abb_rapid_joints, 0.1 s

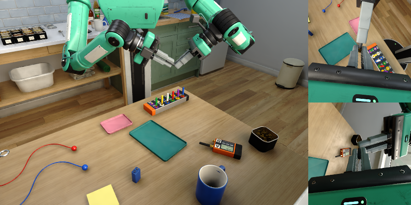R joints 37 4 -43 101 -115 71 -121, 520 173 1090, 0 87 -49, 0 49 87, 8. L joints 31 47 -24 112 -85 84 -49, 520 206 1083, 1 -72 -70, -100 1 -2, 8. Torso joints 757. Camera 1234 121 1372, -84 0 -54, -1 100 1
T_ROB_R: MoveAbsJ [36.7,3.6,-42.8,101.0,-115.5,71.2,-121.1], vmax, fine, tool0;
T_ROB_R: g_MoveTo 7.6;
T_ROB_L: MoveAbsJ [30.5,47.1,-23.9,112.0,-85.3,84.5,-49.1], vmax, fine, tool0;
T_ROB_L: g_MoveTo 8.0;
Set_torso [756.7];

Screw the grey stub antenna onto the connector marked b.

T_ROB_R: g_MoveTo 0.0;
T_ROB_L: MoveAbsJ [30.5,47.1,-23.8,111.9,-85.2,84.5,-49.1], vmax, fine, tool0;
T_ROB_L: g_MoveTo 48.0;
